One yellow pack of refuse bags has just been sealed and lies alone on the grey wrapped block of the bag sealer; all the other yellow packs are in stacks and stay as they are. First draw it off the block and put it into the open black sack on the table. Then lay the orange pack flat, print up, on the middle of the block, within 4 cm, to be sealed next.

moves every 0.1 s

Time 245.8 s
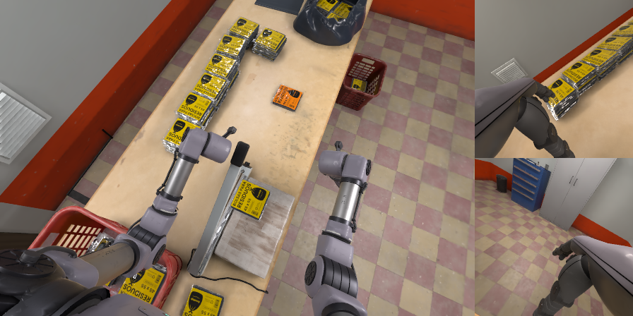C569 R597700308504598517590503458096t515488623i526605624m505606625r484606622l460602603e550639231 L470687339512599512580497440096t515512623i526395624m505394625r484394622l460398603e437651250

hold
hold
R500500501501499499500
R501500503503497498500
R501499505504496497500
R502498508506494496500
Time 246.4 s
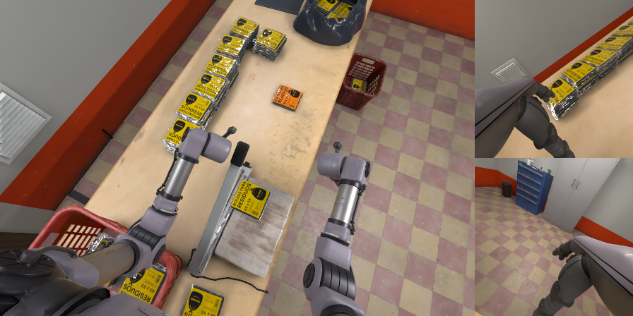C569 R598700309506598520592502461096t515488623i526605624m505606625r484606622l460602603e549639229 L470687338512599511580497440096t515512623i526395624m505394625r484394622l460398603e437651250

R502497511508493494500
R502496511509491493500
R501493513510489491500
R501490513512488489500
R500486514514487488500
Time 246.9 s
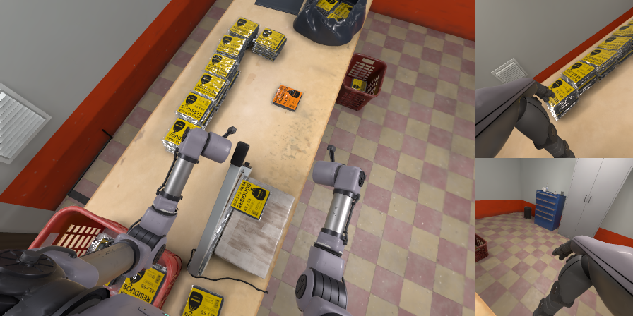C569 R599695317516590541598492480096t515488623i526605624m505606625r484606622l460602603e545643223 L470687339512599511580497440096t515512623i526395624m505394625r484394622l460398603e437651250

R502481512516487486500
R506474509518489483500
R511467504521490479500
R516460498525491478500
R518456493527490478500
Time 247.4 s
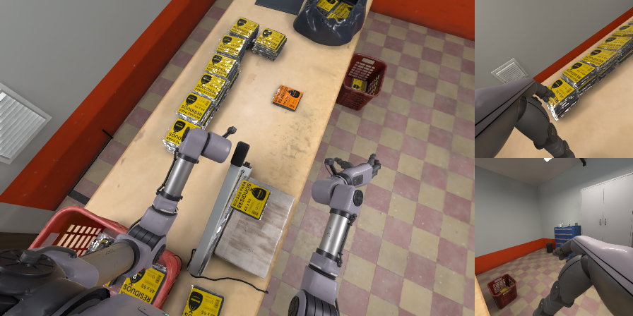C569 R605678321531561573593464490096t515488623i526605624m505606625r484606622l460602603e541648211 L470687339512599511580497440096t515512623i526395624m505394625r484394622l460398603e437651250

R514456490526488480500
R506459489523485483500
R496465488519481487500
R488472487515477490500
R482480486509474493500
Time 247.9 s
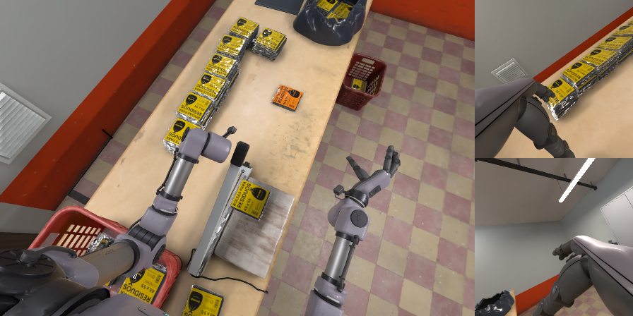C569 R603658316512525596582443504096t515488623i526605624m505606625r484606622l460602603e542651197 L470687339512599511580497440096t515512623i526395624m505394625r484394622l460398603e437651250

R478489484502473497500e504502472
R477498480495474500500e504501471
R477507476489477503500
R481513473484481506500
R486519469479485508500
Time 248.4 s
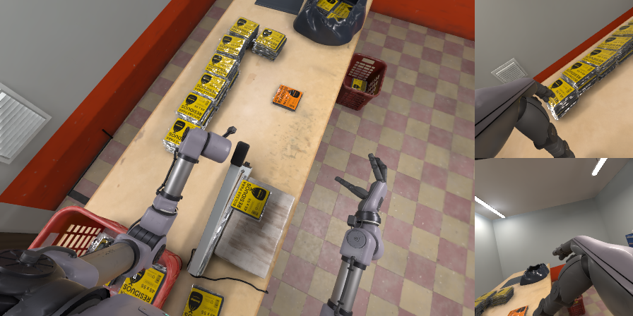C569 R591660305474538589575449543096t515488623i526605624m505606625r484606622l460602603e544651182 L470687339512599511580497440096t515512623i526395624m505394625r484394622l460398603e437651250

R494522466476491509500
R500523462474498509500
R506521460474504508500
R511518458474509507500
R516513457476514506500
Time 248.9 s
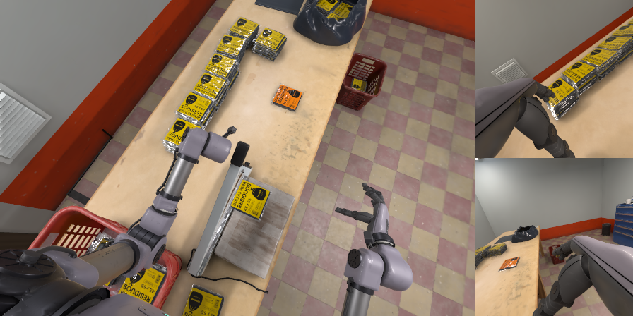C569 R591673284464568564580487559096t515488623i526605624m505606625r484606622l460602603e546649168 L470687339512599511580497440096t515512623i526395624m505394625r484394622l460398603e437651250

R520508456479518504500
R521503457482520501500
R522499460485521499500
R521494463488522498500
R520491465491522497500
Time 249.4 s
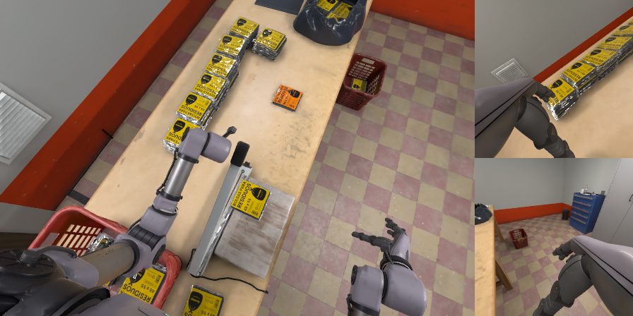C569 R604674259485586550597503523096t515488623i526605624m505606625r484606622l460602603e548646158 L470687339512599511580497440096t515512623i526395624m505394625r484394622l460398603e437651250

R518489468493521496500
R516488472495519496500
R513488477497515496500
R511489480498513496500
R508492486499510496500
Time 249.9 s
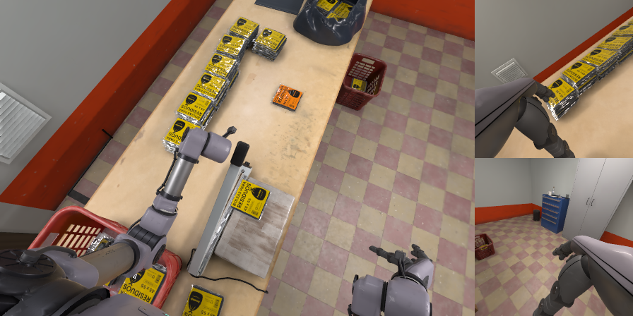C569 R612668245506589545600497493096t515488623i526605624m505606625r484606622l460602603e549643153 L470687338512599511580497440096t515512623i526395624m505394625r484394622l460398603e437651250

R505494491500507497500
R502496495500504499500
hold
hold
hold
hold
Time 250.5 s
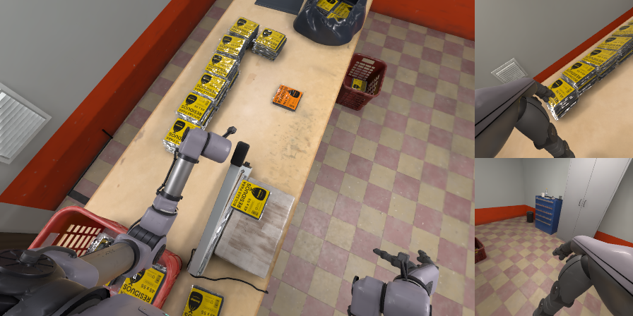C569 R613666243510589545599495488096t515488623i526605624m505606625r484606622l460602603e549643152 L470687339512599511580497440096t515512623i526395624m505394625r484394622l460398603e437651250

L499491502504501499500
L498481504508502498500
L497470505512503497500
L497462506516505497500
L498455507519506497500
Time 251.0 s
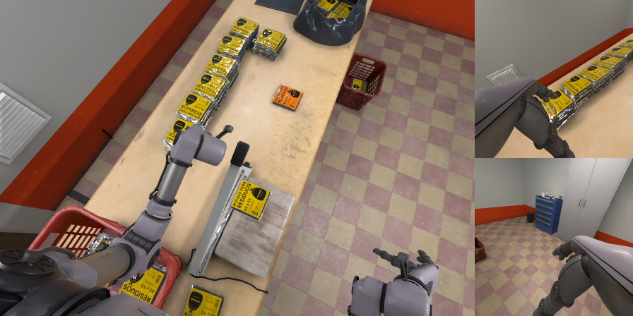C569 R613666243509589545599495488096t515488623i526605624m505606625r484606622l460602603e549643152 L470678341516596524578503437096t515512623i526395624m505394625r484394622l460398603e433651247

L499452508519506497500
L502450507519506496500
L506450506519506495500
L508450504518506495500
L509450504518506495500
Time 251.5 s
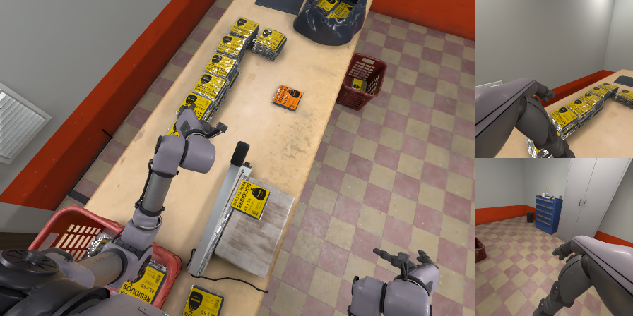C569 R613666243509589545599495488096t515488623i526605624m505606625r484606622l460602603e549643152 L472649345528579554571521433096t515512623i526395624m505394625r484394622l460398603e428651244

L508450505518505496500
L506451506518505497500
L505450507518505499500
L504451508518505500500
L504450508519506500500
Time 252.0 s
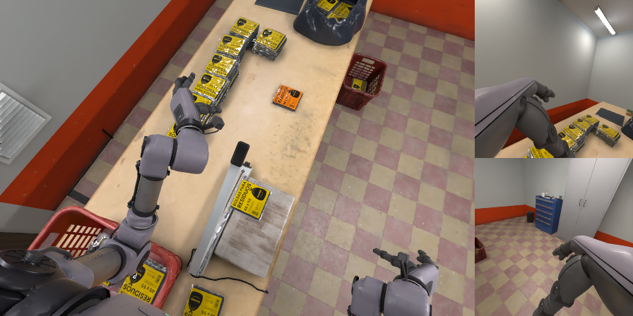C569 R613666243509589545599495488096t515488623i526605624m505606625r484606622l460602603e549643152 L475621349537557573566540436096t515512623i526395624m505394625r484394622l460398603e427651248

L503452508518505501500
L502456507516504501500
L503460506515504501500
L502470505511503501500
L501480504508502501500
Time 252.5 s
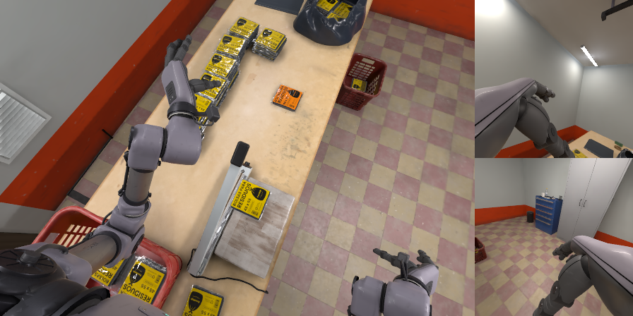C569 R613666243509589545599495488096t515488623i526605624m505606625r484606622l460602603e549643152 L477599353542537583560558444096t515512623i526395624m505394625r484394622l460398603e422648257

L501490502
hold
hold
hold
B499500502
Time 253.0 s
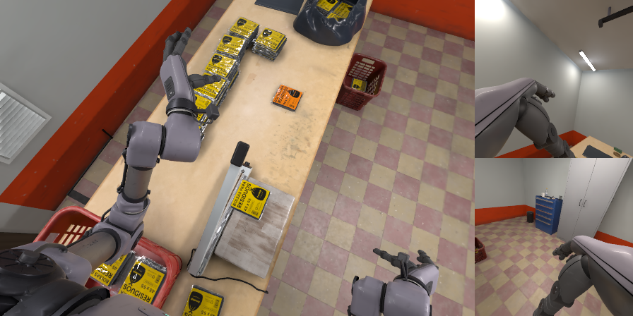C569 R613666243509589545599495488096t515488623i526605624m505606625r484606622l460602603e549643152 L477596354542534584559560446096t515512623i526395624m505394625r484394622l460398603e422648258

B497499508
B494497516
B491495525
B488493534
B485491541
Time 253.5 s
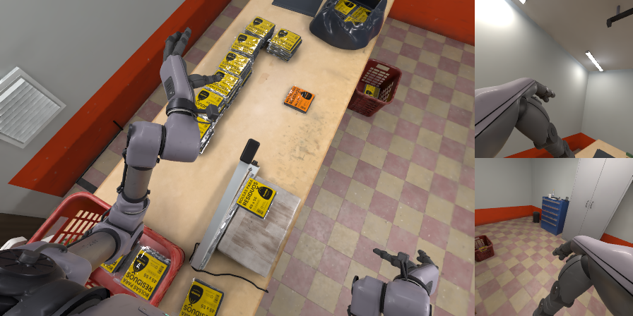C569 R613666243509589544599495488096t515488623i526605624m505606625r484606622l460602603e549643152 L477596354543534584559560446096t515512623i526395624m505394625r484394622l460398603e422648258

B482490549
B480488556
B478487563
B476486569
B475485573
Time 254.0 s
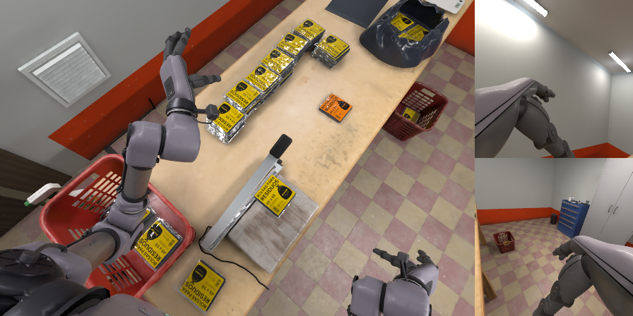C569 R613666243510589544599495488096t515488623i526605624m505606625r484606622l460602603e547643152 L477596354543534584559560446096t515512623i526395624m505394625r484394622l460398603e423648262

B473483578
B471482581
B471482583
B471482585
B470482586
